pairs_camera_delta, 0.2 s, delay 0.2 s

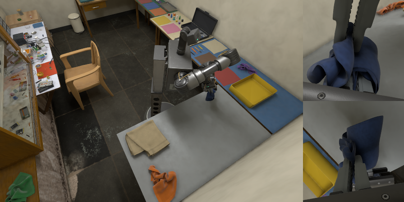R 565 -88 1383, 52 56 64, -83 17 53, 6. L 573 -43 1414, -18 88 -43, -81 11 57, 5. Base. Camera 2038, 1 -56 -83

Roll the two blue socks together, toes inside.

R: position x=+1 y=+2 z=+3 rotation rx=+0.4 ry=-0.9 rz=+0.7 grip=-2 | L: position x=+14 y=+1 z=-2 rotation rx=-2.7 ry=+12.2 rz=-6.0 grip=+1 | base forward=+0 left=+0 turn_left=+0.0
